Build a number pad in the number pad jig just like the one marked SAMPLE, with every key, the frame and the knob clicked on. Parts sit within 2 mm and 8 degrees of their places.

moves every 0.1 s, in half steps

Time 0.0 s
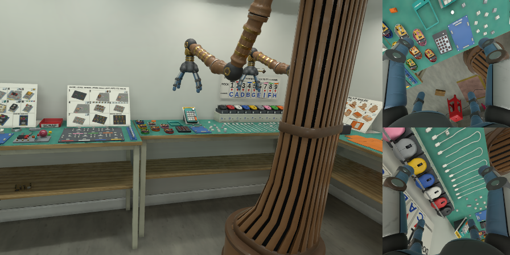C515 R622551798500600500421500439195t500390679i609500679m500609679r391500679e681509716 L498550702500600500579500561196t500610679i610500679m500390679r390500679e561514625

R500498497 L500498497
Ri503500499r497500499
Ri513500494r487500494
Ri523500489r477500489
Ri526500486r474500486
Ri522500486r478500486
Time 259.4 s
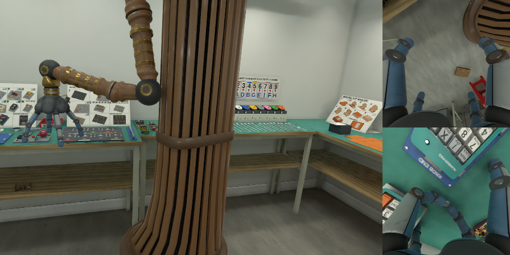C515 R497622742500600500404500474011t500485663i627500672m500515663r372500671e523543641 L357593526500600500579500562196t500610679i610500679m500390679r390500679e460537517

R503450466
R509448452
R515454444497500500500
R523468438
R535480441
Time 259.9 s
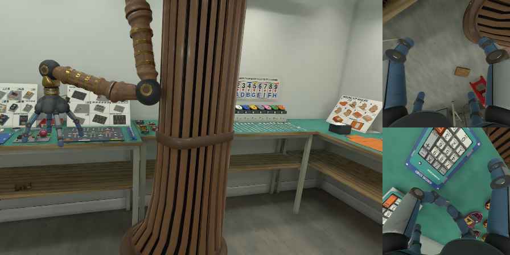C515 R500610729500600500404500474011t500485663i626500671m500515663r373500672e528544628 L357593526500600500579500562196t500610679i610500679m500390679r390500679e460537517

R551488464499508499500
R565494492499518499500
R566498519499528501500
R565502535499536501500
R563508539499534499500
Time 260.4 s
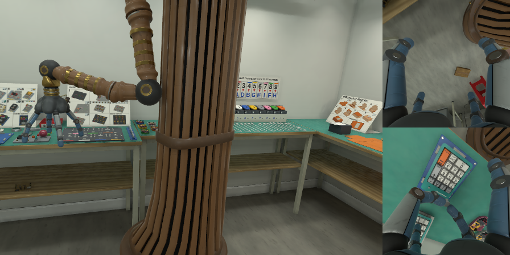C515 R516609728499600500400499494011t500485663i626500671m500515663r373500672e530544625 L357593526500600500579500562196t500610679i610500679m500390679r390500679e460537517

R562516535499528499500
R549524519501518499500
R532528505
R517518497
hold
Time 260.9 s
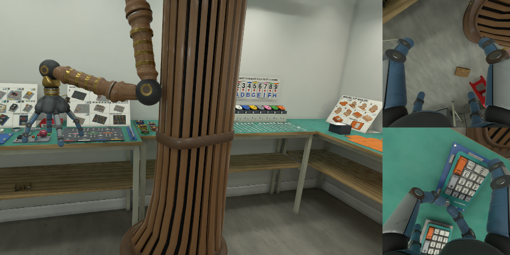C515 R527615733500600499400500508011t500485663i626500671m500515663r373500672e530544629 L357592526500600500579500562196t500610679i610500679m500390679r390500679e460537517

hold
hold
hold
hold
hold
R501502499
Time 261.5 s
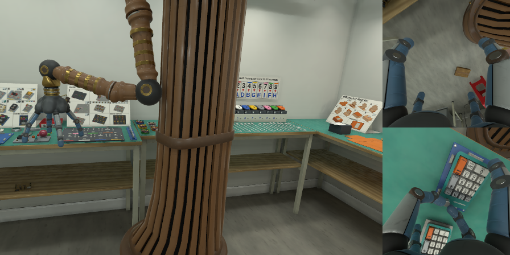C515 R527615733500600500400500508011t500485663i626500671m500515663r373500672e530544629 L357593526500600500579500562196t500610679i610500679m500390679r390500679e460537517

R499506499
R499508499
R501508499
R501506499
R501504499
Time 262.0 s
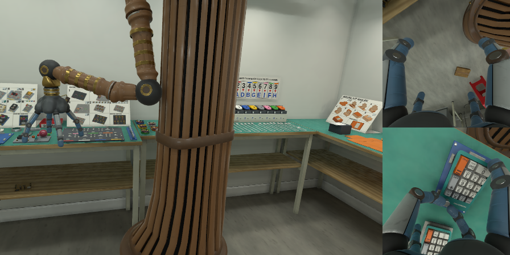C515 R527617733500600500400500508011t500485663i626500671m500515663r373500672e530544629 L357593526500600500579500562196t500610679i610500679m500390679r390500679e460537517

hold
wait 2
Rt500502499m500498499
Rt500499500m500499500
R501496499m500501500
R503494497t500498500m500502500
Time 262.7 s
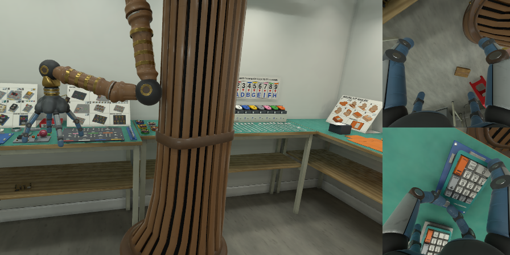C515 R527617733500600500400500508011t500484663i626500671m500515663r373500672e530544629 L357593526500600500579500562196t500610679i610500679m500390679r390500679e460537517

R509490497500500497500t500496500i505500497m500505500r496500497
R517486497500500494500t500491500i512500492m500509500r489500492
R528488498499500490500i514500491r486500490
R534496498499500487500i512500491r488500492
R521502499500500492500i509500493r492500494
